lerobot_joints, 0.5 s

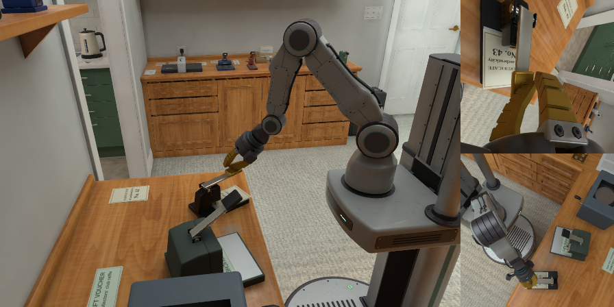R joints 30 37 136 -33 -90, 457 -226 24, 57 -32 -76, 66 -37 66, 1. Torso joints 518. Camera 559 805 610, -9 -88 -46, -99 12 -2
{"j1.pos": 29.6, "j2.pos": 36.6, "j3.pos": 135.9, "j4.pos": -33.3, "j5.pos": -90.3, "grip.pos": 1, "t1.pos": 518.4}

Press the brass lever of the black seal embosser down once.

{"j1.pos": 27.2, "j2.pos": 27.6, "j3.pos": 132.6, "j4.pos": -20.6, "j5.pos": -90.4, "grip.pos": 3, "t1.pos": 518.3}
